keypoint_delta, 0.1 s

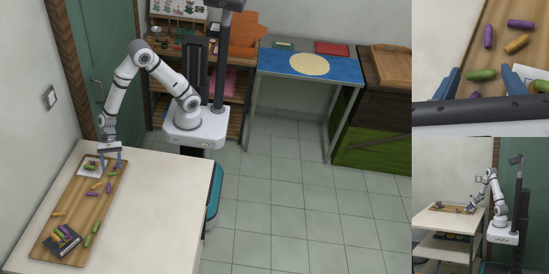R -385 1302 1074, 14 69 -71, -98 0 -19, 64. Base. Camera 2180, 3 71 71, 100 -5 0

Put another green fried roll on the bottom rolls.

R500503499500501500500501500 B500500500
